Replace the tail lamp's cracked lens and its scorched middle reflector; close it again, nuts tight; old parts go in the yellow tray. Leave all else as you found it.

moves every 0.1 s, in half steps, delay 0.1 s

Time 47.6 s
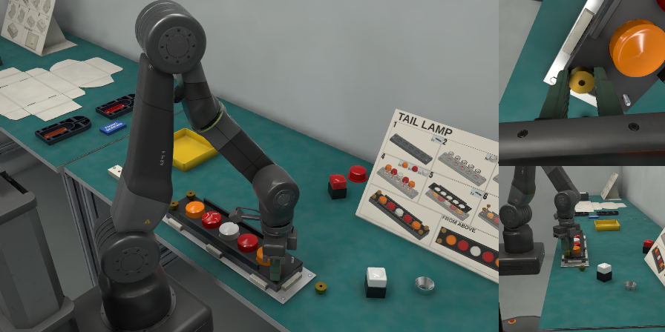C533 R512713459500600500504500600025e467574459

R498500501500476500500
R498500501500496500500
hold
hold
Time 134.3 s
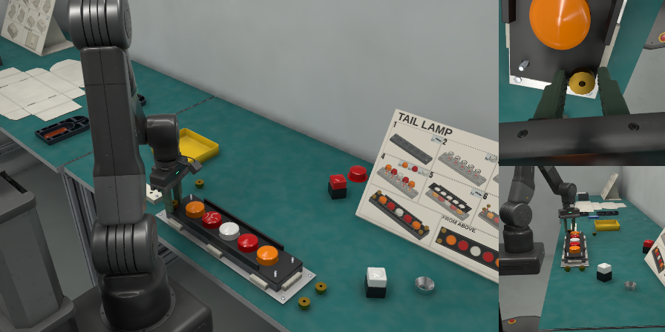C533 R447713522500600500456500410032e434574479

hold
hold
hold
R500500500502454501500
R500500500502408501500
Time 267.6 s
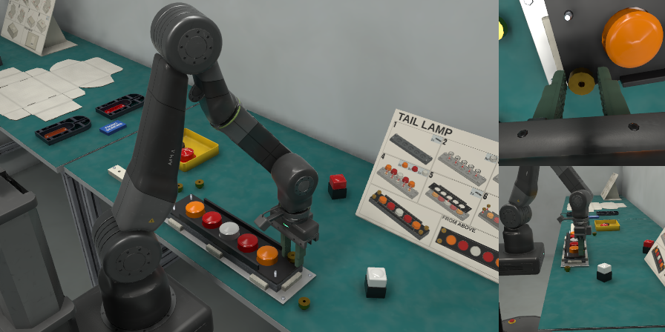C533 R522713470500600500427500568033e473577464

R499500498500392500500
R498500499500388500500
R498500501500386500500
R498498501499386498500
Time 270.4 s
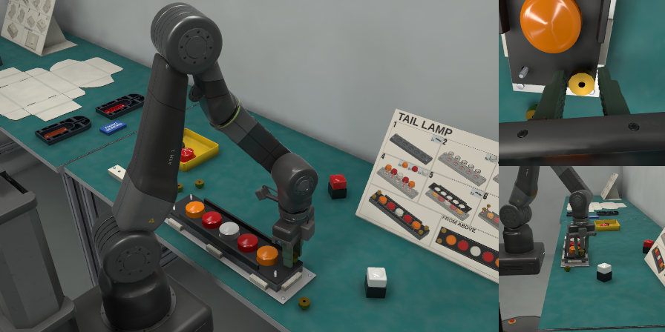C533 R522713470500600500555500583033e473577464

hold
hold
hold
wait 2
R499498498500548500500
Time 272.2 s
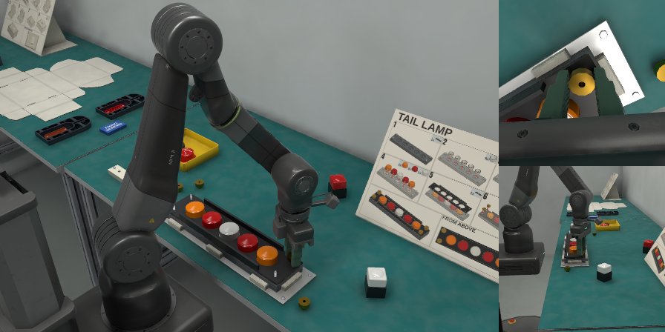C533 R523713470500600500523500403025e473577464

R498498501500612500500
R498498501500612500500
R498498501500612500500
R498498501500614500500
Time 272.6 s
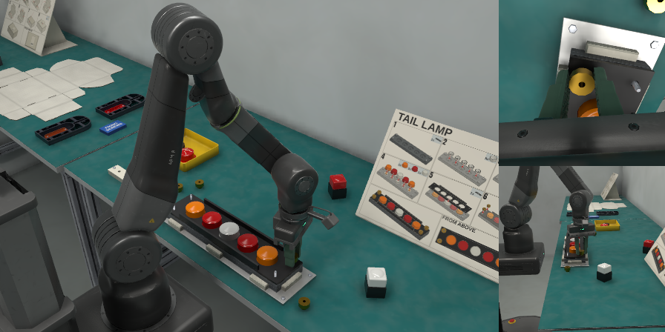C533 R523714470500600500436500423025e473577464

R498498501500614500500
R498498501500612500500
R498498501500612500500
R498498501500612500500
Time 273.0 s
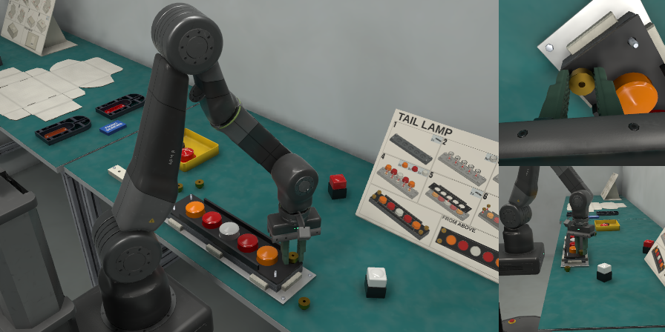C533 R522714470500600500400500497025e473577464

R498498501500612500500
R498498501500612500500
R498498501500606500510
R498498501500568500508
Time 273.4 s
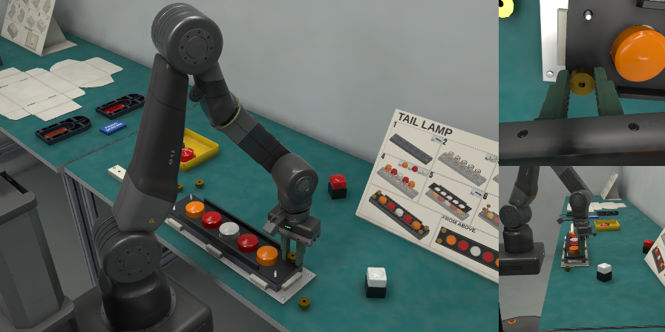C533 R522714470500600500423500563025e473577464

hold
hold
hold
hold
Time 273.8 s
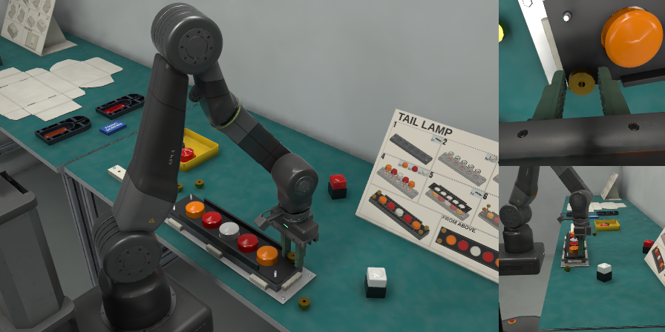C533 R522713470500600500437500578033e473577464

R500500500500492500500
R500500500500454500500
R498500501500412500500
R498498501500392500500
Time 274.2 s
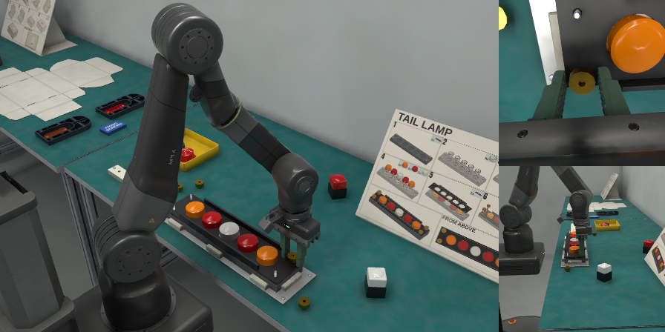C533 R523714470500600500421500561033e473577464

R498498499500388500500
R498498499502388499500
R498500501502388499500
R500500500500388500500
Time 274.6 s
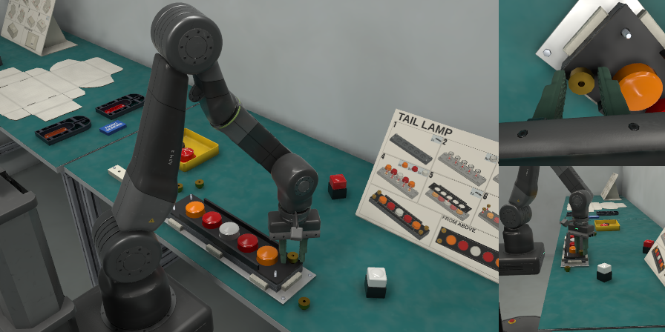C533 R522713470500600500401500483033e473577464

R500500500500388500500
R498498501500388500500
R498498499499386498500
R498500499499386498500
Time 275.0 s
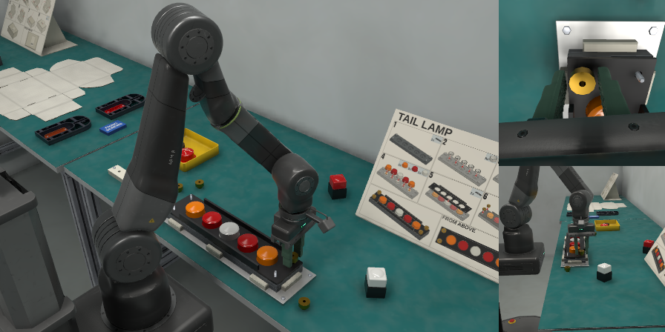C533 R522713470500600500456500410033e473577464

R500500500500388500500
R500498500500388500500
R498498501500388500500
R498500501500388500500
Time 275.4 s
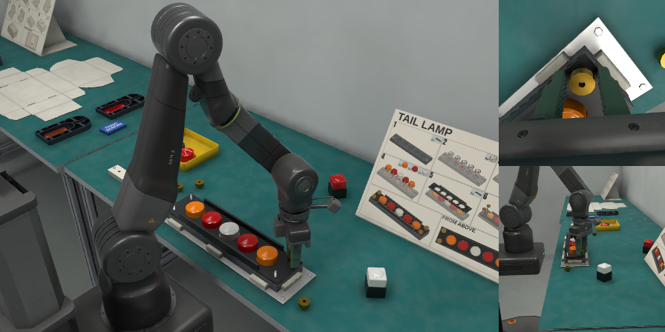C533 R522713470500600500537500407033e473577464

R498500501500388500500
R499498498500388500500
R498498499499388498500
R498500501499388498500
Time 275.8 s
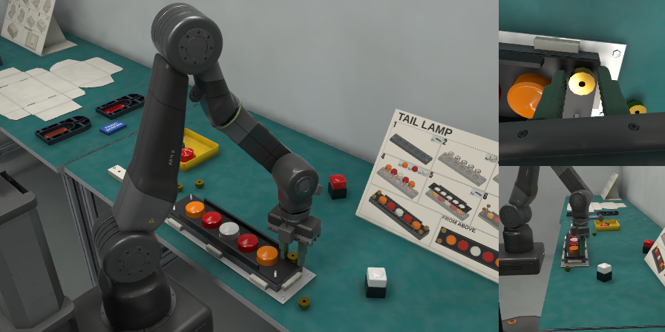C533 R523713470500600500589500455033e473577464

R498500501500386500500
R500500500500386500500
R500498500500388500500
R498498501500388500500
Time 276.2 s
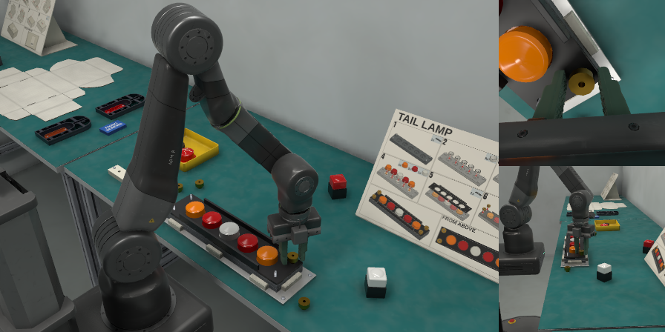C533 R523714470500600500593500537033e473577464

R498498501500388500500
R498500499499388498500
R499500498499396498500
R498500501500434500500
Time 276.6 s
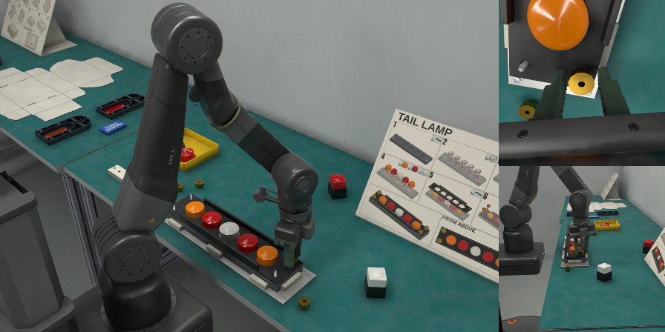C533 R522714470500600500536500593033e473577464

hold
R498498501500496500500
R499498498500500500468
hold
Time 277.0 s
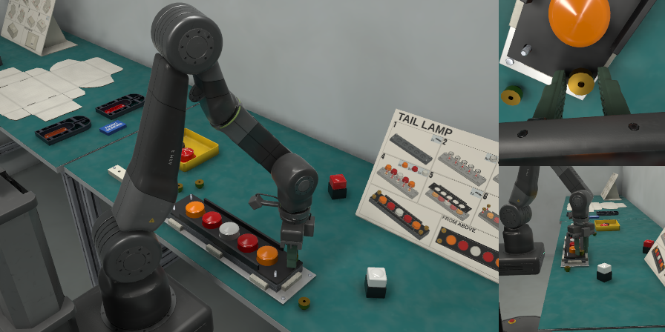C533 R522713470500600500517500599033e473577464

hold
hold
hold
hold
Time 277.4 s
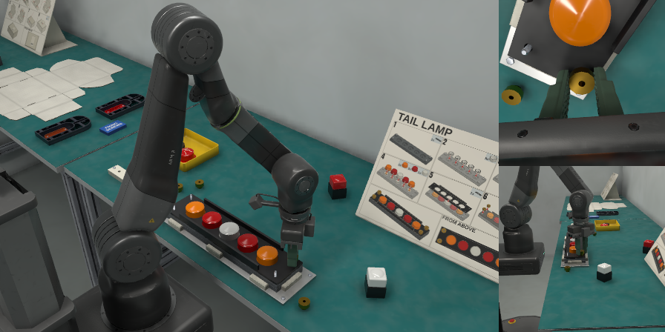C533 R523713470500600500517500598025e473577464

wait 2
R498500501500546500500
R498500501500592500500
R498500501500610500500
R498500501500612500500
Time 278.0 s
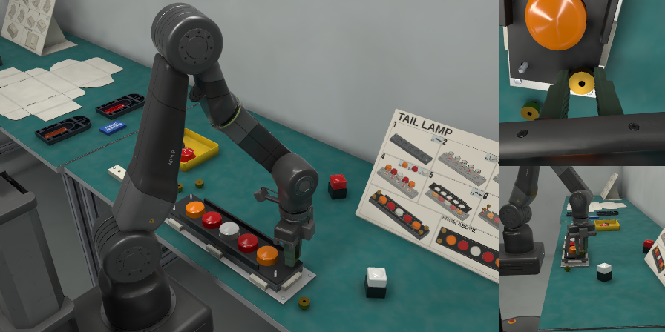C533 R523713470500600500557500582025e473577464

R498500501500614500500
R498500501500612500500
R498500501500612500500
R498500501500612500500
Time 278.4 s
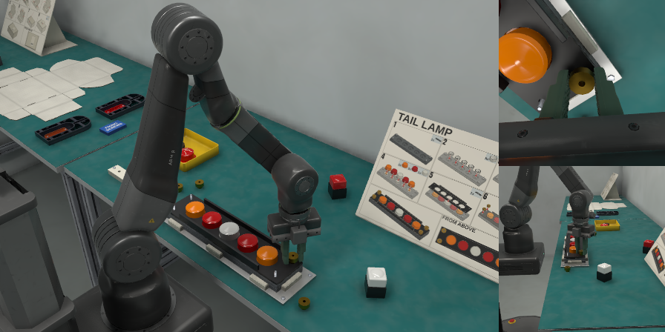C533 R523713470500600500599500513025e473577464

R498500501500612500500
R498500501500614500500
R498500501500614500500
R498500501500612500500
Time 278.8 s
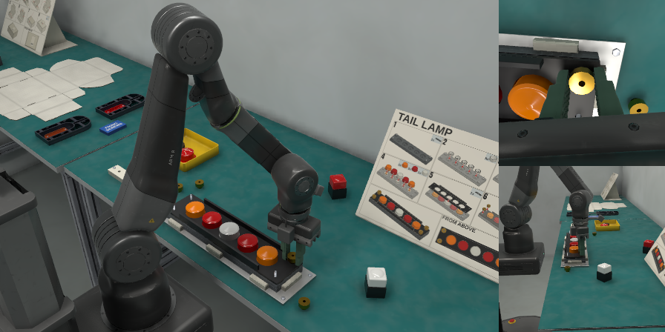C533 R522714470500600500569500427025e473577464

R498500501500612500500
R500500500500612500500
R500500500500612500500
R500500500500612500500
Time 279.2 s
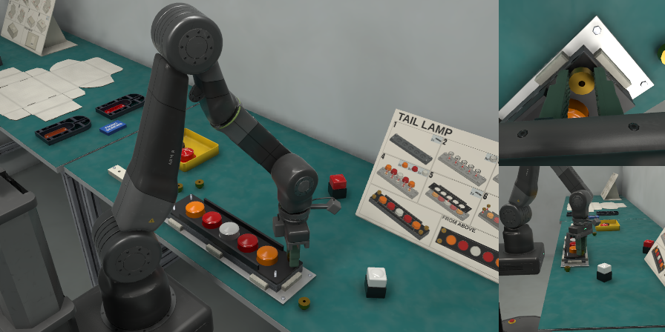C533 R522714470500600500503500400025e473577464

R500500500500614500500
R500500500500614500500
R500500500500612500500
R500500500500612500500
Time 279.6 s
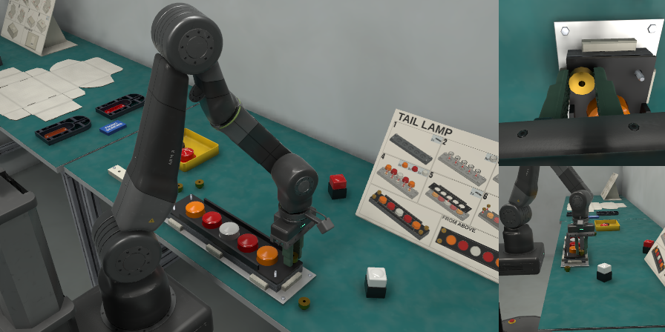C533 R522714470500600500428500431025e473577464

R498500501500612500500
R498500501500612500500
R498500501500612500500
R498500501500614500500
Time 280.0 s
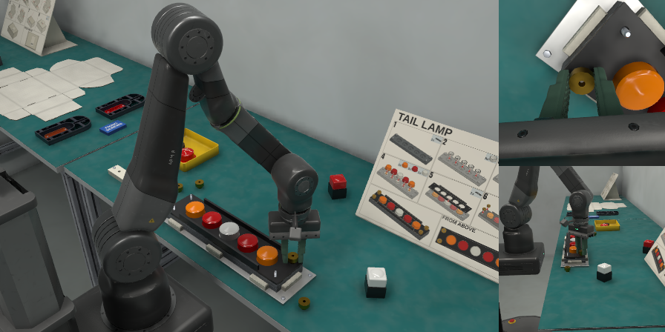C533 R523714470500600500400500507025e473577464

R498500501500614500500
R498500501500604500510
R498500501500566500508
hold
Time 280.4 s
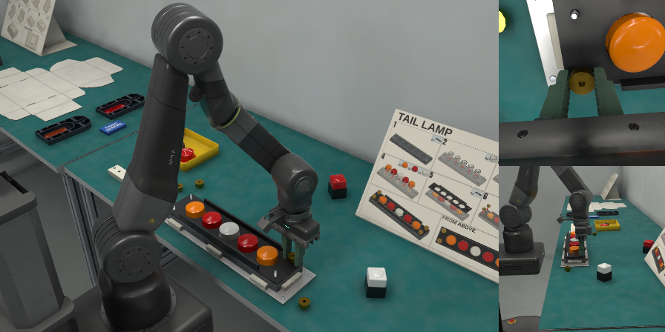C533 R523714470500600500433500575025e473577464

R498500501500504500500
hold
hold
R499498498500492500500
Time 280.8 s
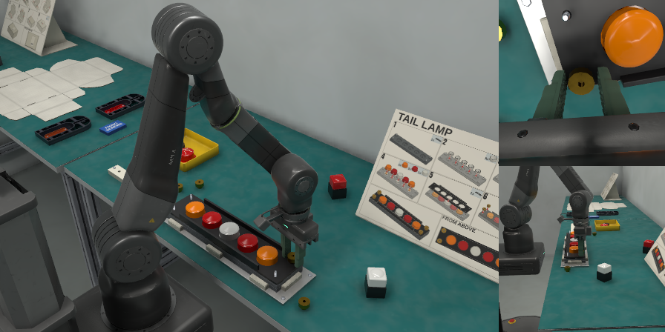C533 R522714470500600500437500578033e473577464

R499498498500454500500
R498498501500412500500
R498500501500392500500
R498500501500388500500
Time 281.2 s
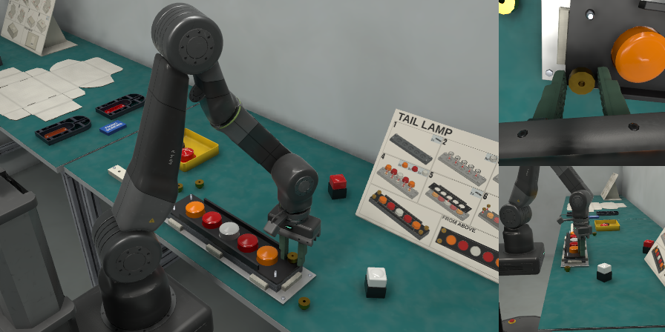C533 R522714470500600500410500544033e473577464

R500500500500386500500
R498498501500386500500
R498498499500388500500
R498500499500388500500
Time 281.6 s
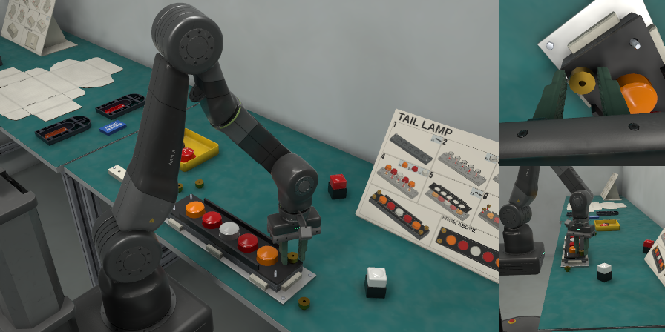C533 R522714470500600500412500453033e473577464

R500500500500388500500
R500500500500388500500
R498498501500388500500
R498498499500388500500
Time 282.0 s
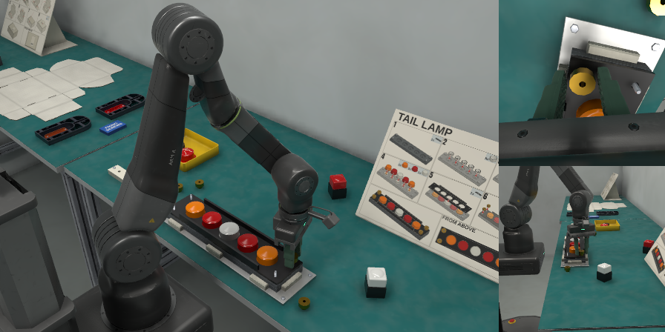C533 R523714470500600500465500406033e473577464

R498498501500388500500
R500500500500388500500
R500500500500386500500
R498500499500386500500
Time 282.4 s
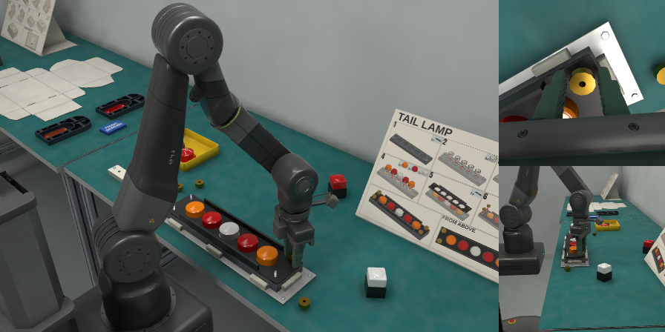C533 R523714470500600500546500411033e473577464

R498498499500388500500
R498498501500388500500
R500500500500388500500
R498500501500388500500
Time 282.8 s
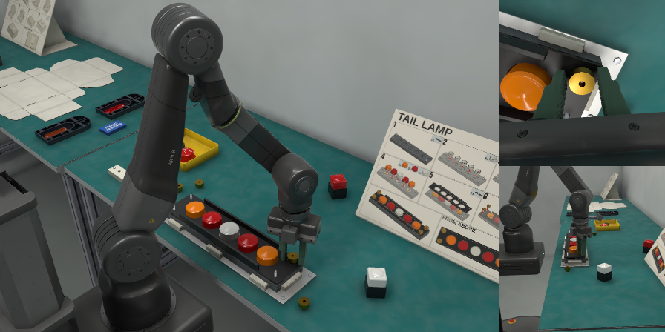C533 R522714470500600500597500475033e473577464

R498500501500388500500
R498498501501388498500
R499498498501388498500
R499498498500388500500
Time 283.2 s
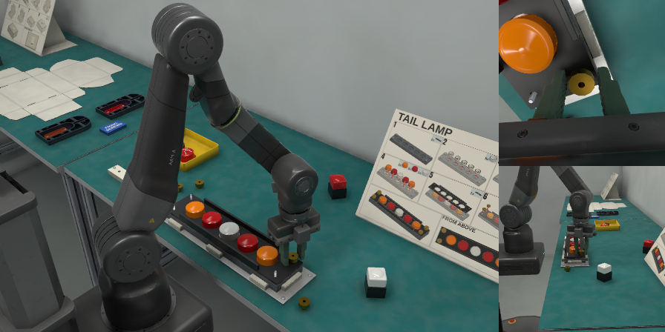C533 R522714470500600500584500555033e473577464

R498500501500388500500
R498500501500394500500
R498500501500434500500
R500498500500476500500
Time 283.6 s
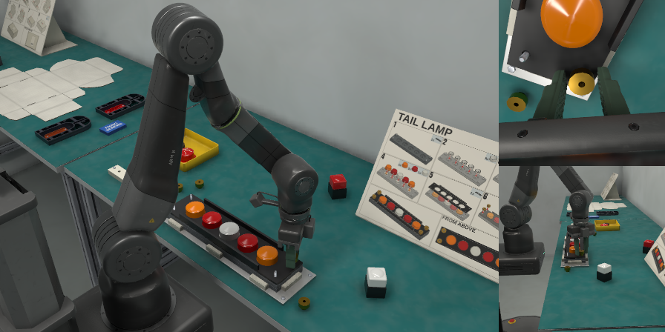C533 R522714470500600500521500598033e473577464

hold
R498500499499500498468
R498500499
hold
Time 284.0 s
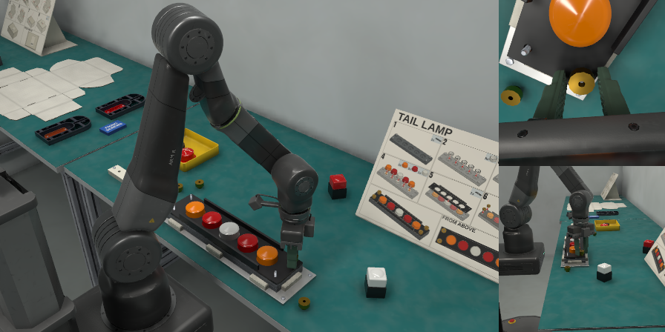C533 R522714470500600500517500599033e473577464

hold
hold
hold
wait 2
R498500501500544500500
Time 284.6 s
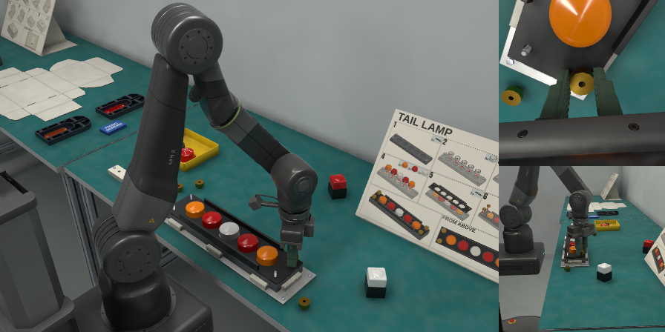C533 R522714470500600500517500599024e473577464

R498500501500588500500
R498500501500606500500
R498500501500606500500
R498500501500606500500
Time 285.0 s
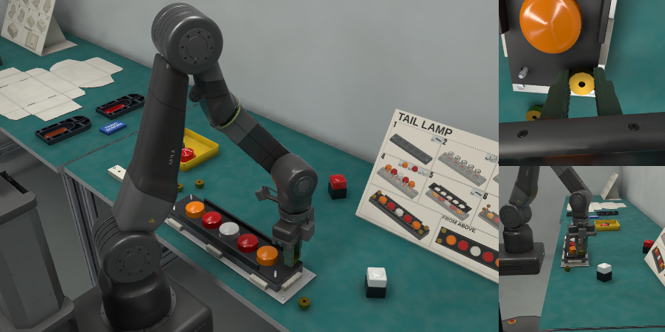C533 R522714470500600500563500577024e473577464

R498500501500608500500
R498500501502608499500
R498500501502606499500
R498500501500606500500
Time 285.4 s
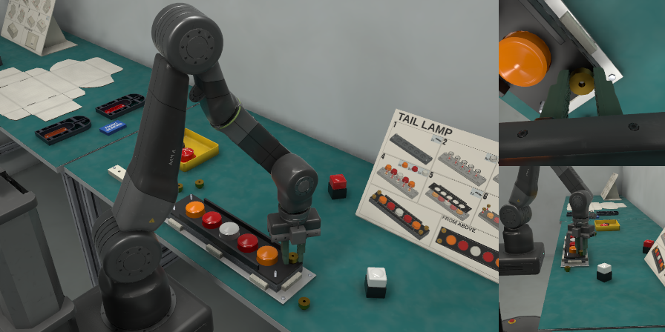C533 R522714470500600500600500509024e473577464

R498500501500608500500
R498498501500608500500
R498498501500608500500
R498498501500608500500
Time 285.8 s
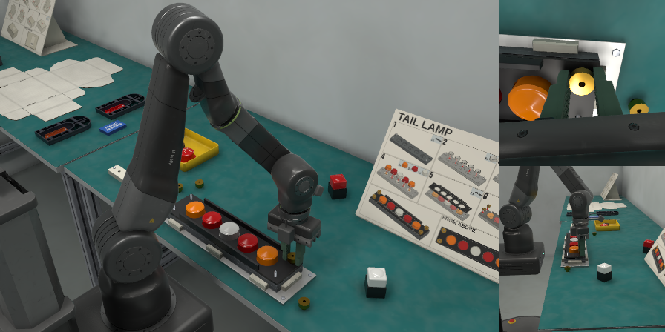C533 R523714470500600500576500435024e473577464

R498498501500606500500
R498498501500606500500
R498498501500608500500
R498498501500608500500
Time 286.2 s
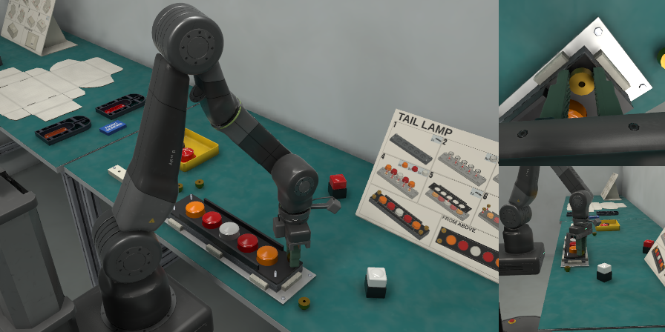C533 R523714470500600500507500400024e473577464

R498498501500606500500
R498498501500606500500
R498498501500608500500
R498498501500608500500
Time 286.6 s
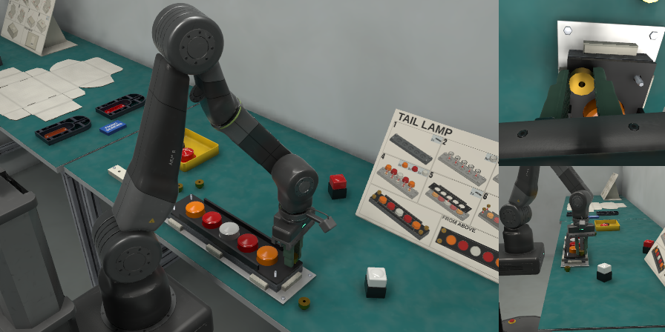C533 R523714470500600500434500425024e473577464

R498498501500606500500
R498498501500608500500
R498498501500610500500
R498498501500610500500
